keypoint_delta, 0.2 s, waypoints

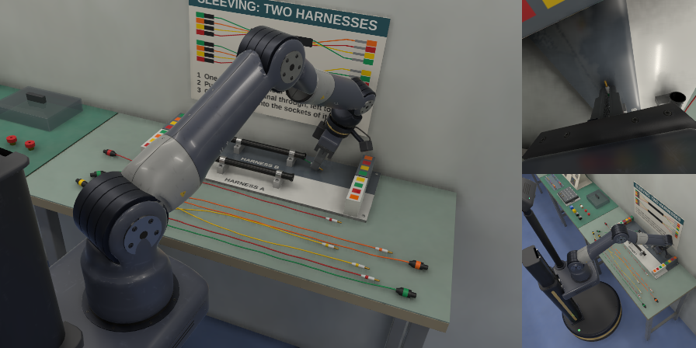R 182 666 1063, -28 94 17, -39 5 -92, 5. Base. Camera 691, 3 55 83, 100 -6 0

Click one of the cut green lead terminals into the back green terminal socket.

R508488497498501495502500505 B500500500
